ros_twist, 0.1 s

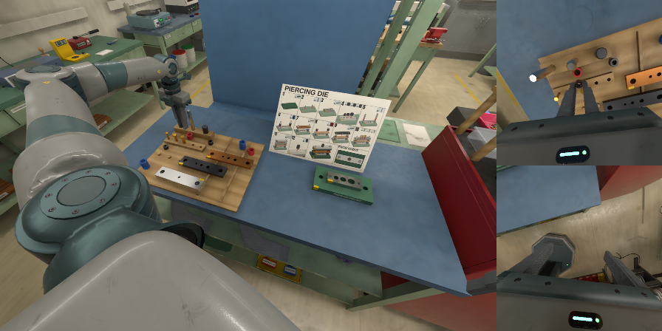R 439 -282 233, 0 0 -100, 0 -100 0, 128. L 445 758 109, 0 1 -100, 25 -97 -1, 17. Base. Head 42 48. Camera 112 54 643, 49 44 -75, 67 -74 0

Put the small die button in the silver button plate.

right_twist: {linear: {x: 0.000, y: 0.000, z: 0.000}, angular: {x: 0.00, y: 0.00, z: 0.00}}
right_gripper: {position: 0.128}
left_twist: {linear: {x: 0.026, y: -0.235, z: 0.001}, angular: {x: -0.07, y: -0.02, z: -0.52}}
left_gripper: {position: 0.000}
cmd_vel: {linear: {x: 0.000, y: 0.000}, angular: {z: 0.00}}
head: {pan: 0.00, tilt: 0.00}
